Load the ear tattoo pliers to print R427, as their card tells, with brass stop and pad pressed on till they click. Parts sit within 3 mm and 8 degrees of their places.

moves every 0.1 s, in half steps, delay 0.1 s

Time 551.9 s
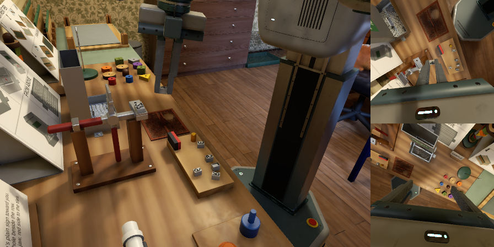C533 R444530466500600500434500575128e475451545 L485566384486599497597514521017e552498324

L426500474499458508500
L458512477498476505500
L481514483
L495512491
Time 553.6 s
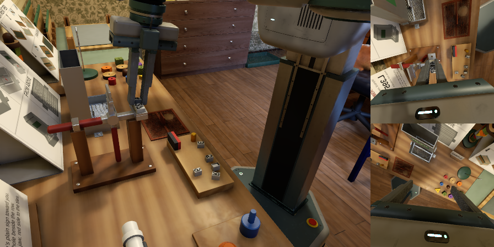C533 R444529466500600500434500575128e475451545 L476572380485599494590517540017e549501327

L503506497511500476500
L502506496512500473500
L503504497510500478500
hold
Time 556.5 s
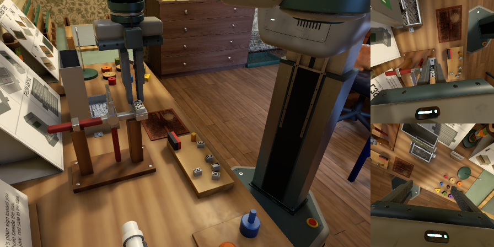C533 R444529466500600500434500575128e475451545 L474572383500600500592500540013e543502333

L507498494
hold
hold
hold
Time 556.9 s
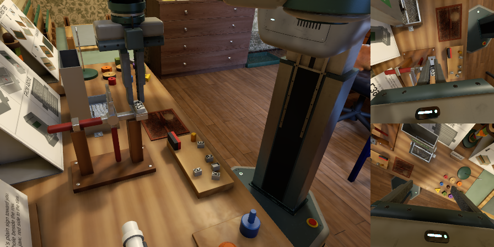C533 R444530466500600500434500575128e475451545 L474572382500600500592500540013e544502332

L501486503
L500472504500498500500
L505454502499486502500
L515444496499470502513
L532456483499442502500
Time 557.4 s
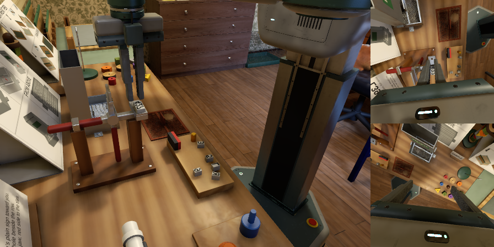C533 R444530466500600500434500575128e475451545 L474568382500600500590500543013e544499332

L546476475500416500500
L557498466500396500500
L559508465502386501500
L560514463502384501500
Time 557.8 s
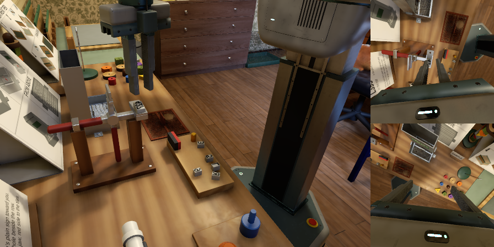C533 R444529466500600500434500575128e475451545 L481565379500600500563501577026e550497326

L559516465503384499500
L559516465501384498500
L559516465501382498500e544500460
L562520464500382500500e546498461
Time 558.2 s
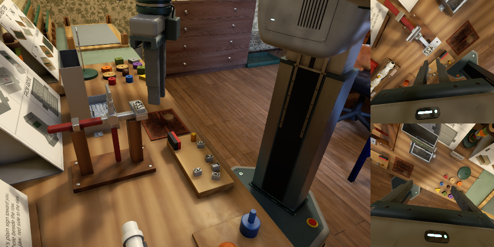C533 R444529466500600500434500575128e475451545 L490567373500600500505500600026e557498319

L565528463500382500500
L571544459500384500500
L578560454501384498500
L583576452501392498500
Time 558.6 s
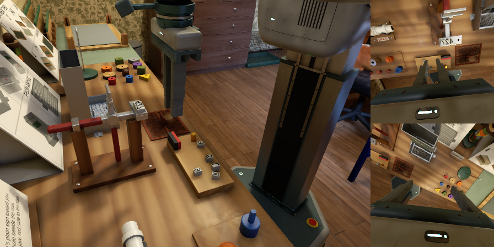C533 R444530466500600500434500575128e475451545 L500573367499600500445500584026e566499312

L586588451501400498500
L587598453500410500500
L582600458500418500500
L571592468500432500500e559554471
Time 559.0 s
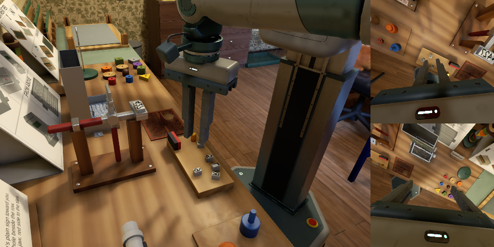C533 R444530466500600500434500575128e475451545 L512587360500600500410500543026e578508304

L555578479500448500500
L538554488500468500500
L521534496500482500500
L513518501
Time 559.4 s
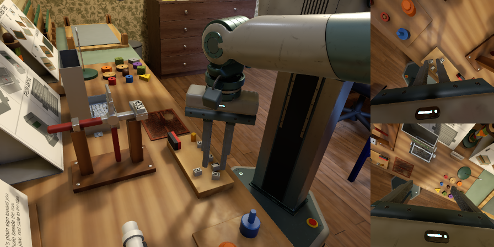C533 R444530466500600500434500575128e475452545 L520599356500600500401500517026e584514302

L508510501
L504506500
L503502499
hold
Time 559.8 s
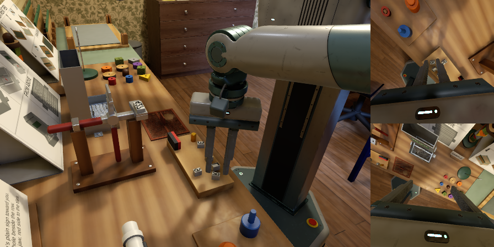C533 R444529466500600500434500575128e475451545 L521601356500600500401500514026e585515302

hold
L502510501500498500500
L502522501
L502532501
L502532501
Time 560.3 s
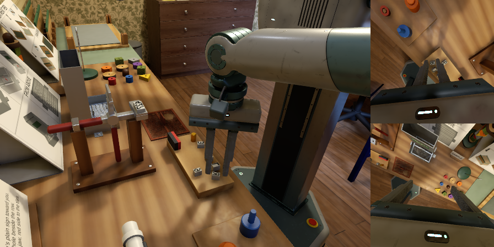C533 R444530466500600500434500575128e475451545 L521603356500600500401500514026e584517302

L504526502
L503516499
L503508499
hold
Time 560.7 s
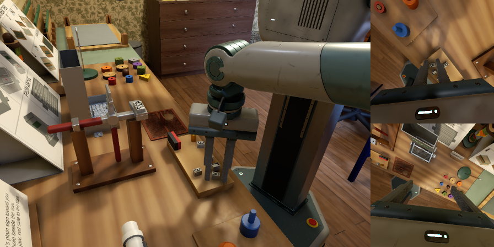C533 R444530466500600500434500575128e475451545 L521607356500600500401500514026e584519302

hold
L502500501500500500474
hold
L502498501
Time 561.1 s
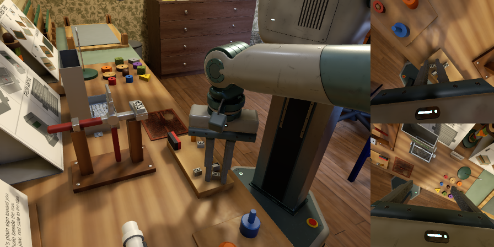C533 R444529466500600500434500575128e475451545 L521607356500600500401500514017e584520302

hold
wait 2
L502484501
L502468501500504500500
L494440504498520499500
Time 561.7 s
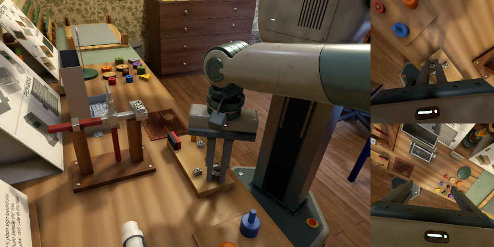C533 R444530466500600500434500575128e475451545 L521605356500600500401500514017e584519302

L484420511499540497500
L471406520498570495500e452430518
L460406526496594494500e440430526
Re496498494 L455412528496612494500e434432534
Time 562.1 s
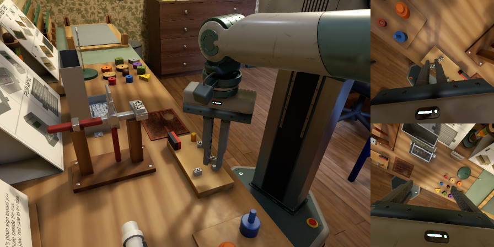C533 R444530466500600500434500575128e475452545 L517593359502600499410502543017e579509304

L452420529494620493500e435442537
L453428527494622495500e439450538
L454432525493622497500e446450537
L454438525493624497500
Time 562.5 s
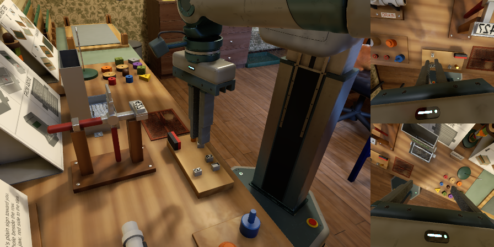C533 R444530466500600500434500575128e474451545 L509581363503600494454507589017e569500310

L451440526492624499500
L443442534492624499500
L433446542491624500500
L417450553492622503500
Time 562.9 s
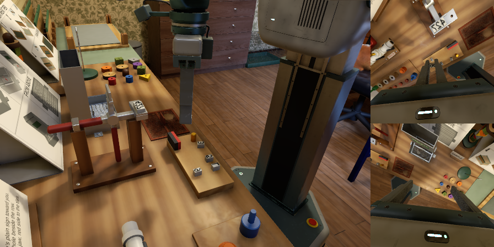C533 R444529466500600500434500575128e475451545 L500572368498599489520511597017e562494316

L402454563493622506500
L390460574493618506500
L384468578495610506500
L402486563495590506500
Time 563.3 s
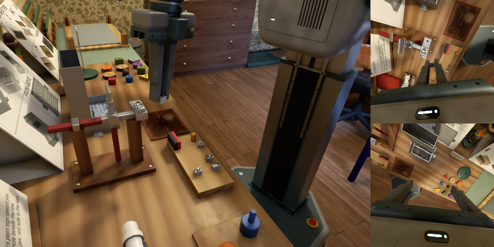C533 R444529466500600500434500575128e475451545 L484566378489599490574515566017e551492325

L423502545498568505500
L453512521498542504500
L479514504
L493512497501510503500
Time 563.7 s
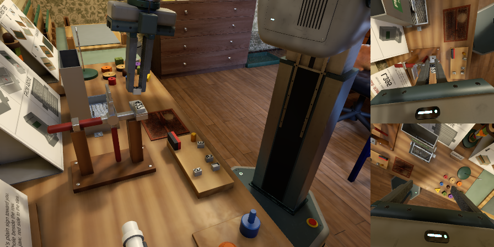C533 R444530466500600500434500575128e475451545 L474567384485599492590517541017e546494331

L500508496
hold
hold
hold
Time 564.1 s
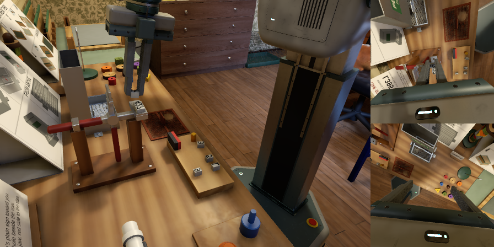C533 R444530466500600500434500575128e475451545 L473568383484598493590518539017e547495330

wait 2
L505508498
L507518499
L507522499
L507520499
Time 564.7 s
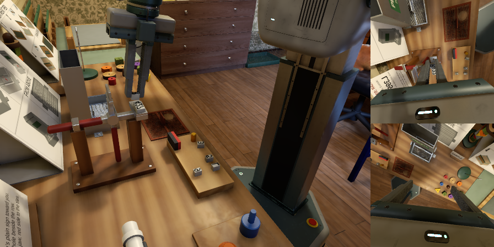C533 R444530466500600500434500575128e475451545 L474570383484598493590518539017e547496330

L506512501
L508506501499500497500
L506504501501500492500
L504504500505500485500
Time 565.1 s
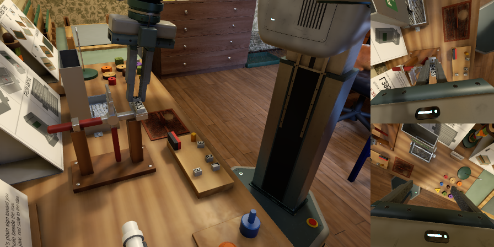C533 R444529466500600500434500575128e475451545 L474572383486599493591516539017e546497330

L503506497511500476500
L502506495512500473500
L502504495510500478500
hold
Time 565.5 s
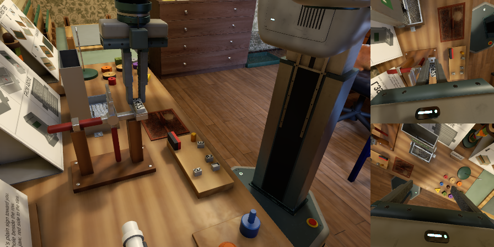C533 R444530466500600500434500575128e475451545 L474573383499600499592502540017e544500333

L503500499
hold
hold
L503500499500500500510
L503500499500500500509
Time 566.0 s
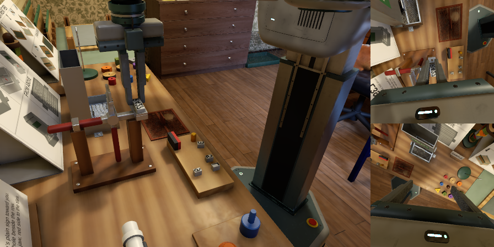C533 R444529466500600500434500575128e475451545 L474573382500600500592500540017e543500333

hold
hold
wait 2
L503486499
L504472500
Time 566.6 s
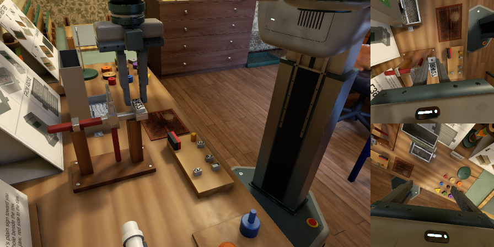C533 R444529466500600500434500575128e475451545 L474573382501600500592500540026e543500333

L515452505e505466498
L534446513
L567466528
L597496539
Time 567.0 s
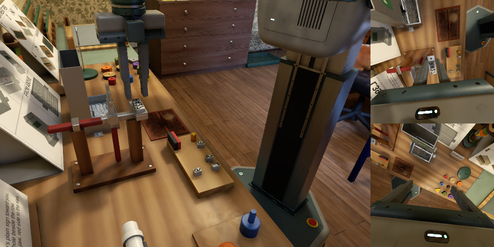C533 R444530466500600500434500575128e475451545 L477567383500600499592500540026e545495332

L613526546
L617548546
L608572542
L595594538
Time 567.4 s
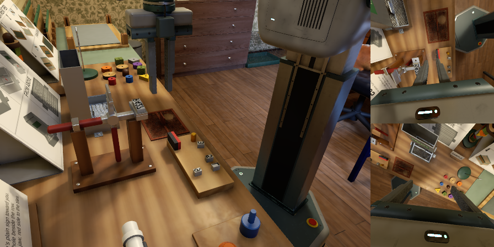C533 R444529466500600500434500575128e475451545 L493571390500600499592501540026e549497327

L578610531
L566618523
L551610514
L539592506
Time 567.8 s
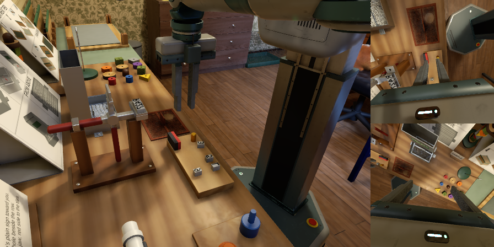C533 R444530466500600500434500575128e475451545 L506590395500600499592500540026e550508325

L526564501
L516540498
L510520498
L505510498
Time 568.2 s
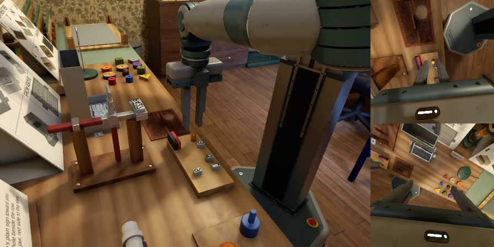C533 R444529466500600500434500575128e475451545 L508598395500600499592500540026e551514324

hold
L503502499
hold
hold
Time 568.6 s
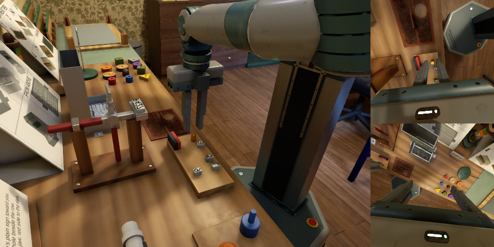C533 R444530466500600500434500575128e475451545 L509599395500600500592500540026e551514324

hold
L503510499
L505522498502502501500
L505532498e502518501
L503532497
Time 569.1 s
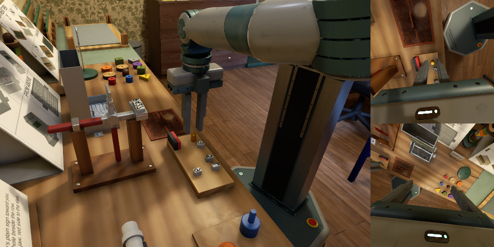C533 R444530466500600500434500575128e475451545 L509602395500600500592500539026e552516324

L503524499
L502516501
hold
L502504501
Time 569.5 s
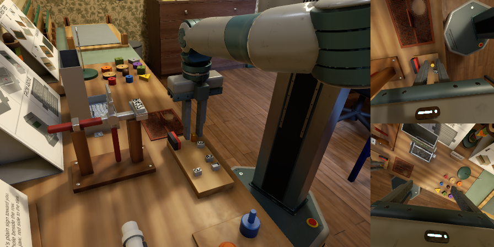C533 R444530466500600500434500575128e475451545 L509606395500600500592500539026e552518324

hold
L503500499499500502474
hold
hold
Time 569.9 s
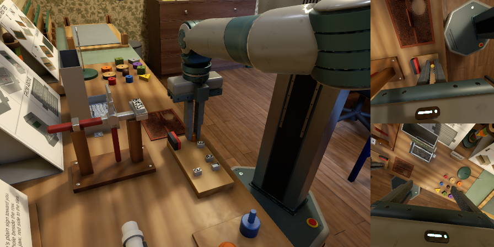C533 R444530466500600500434500575128e475451545 L509606395500600500592500539013e552518324

hold
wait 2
L502484501
L502466501
L498438499
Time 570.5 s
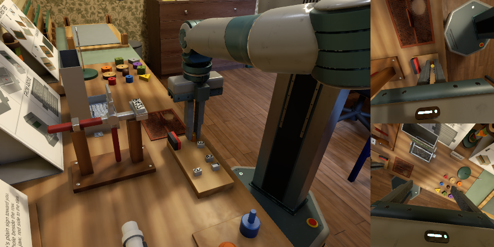C533 R444530466500600500434500575128e475451545 L509603395499600500592501539013e552517324

L493414497499500502500
L481388494498500505500
L471372491496500509500
L459362488494500513500
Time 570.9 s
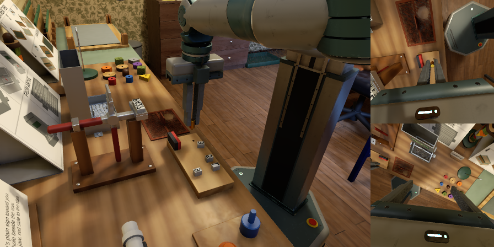C533 R444530466500600500434500575128e475451545 L506589394497600499592503539013e552507323

L447362487493500515500
L424378484493500515500
L401400482493500515500e480436530
L380426479494500513500e473456536
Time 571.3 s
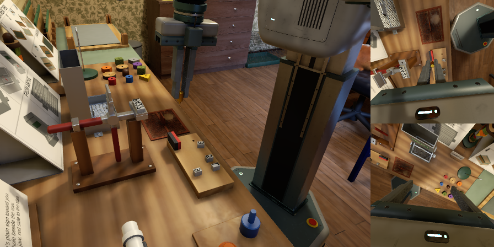C533 R444529466500600500434500575128e475451545 L495570392490599496591511539013e551494325

L370448477495500511500e465474544
L386474475496500509500e468494538
L413496474e474510528
L449510477e489516510
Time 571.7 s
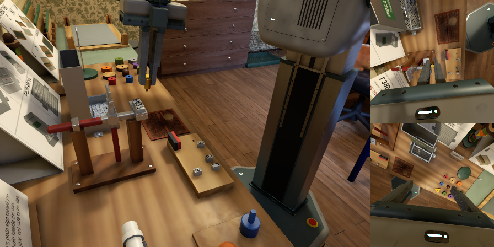C533 R444530466500600500434500575128e475451545 L475564388486599494591516538013e546491331

L475516482500500504500e494514504
L492514488e497508501
Le501506498
hold
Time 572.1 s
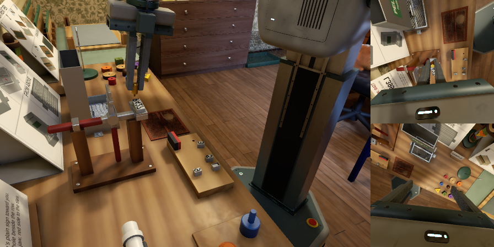C533 R444529466500600500434500575128e475451545 L473566386484599494591517539013e546493331

L503500499
hold
hold
L504508500
L503516499497500501500
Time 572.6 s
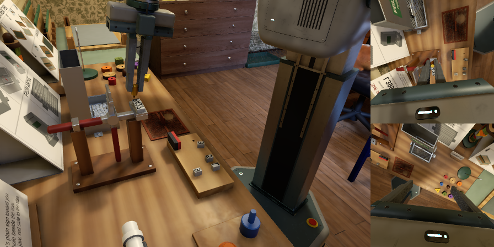C533 R444529466500600500434500575128e475451545 L473567386484599494591517539013e546493331

L503518499
L503516499
L504510500
L504508500
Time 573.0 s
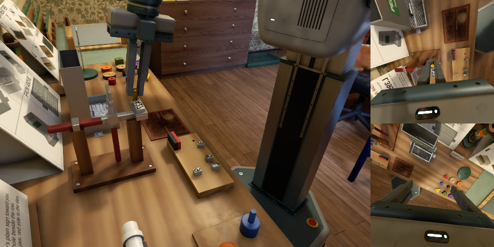C533 R444530466500600500434500575128e475451545 L473570385484598493591518538013e545494331

L504504500
L506502501
L506502501501500498500
L506502501502500495500
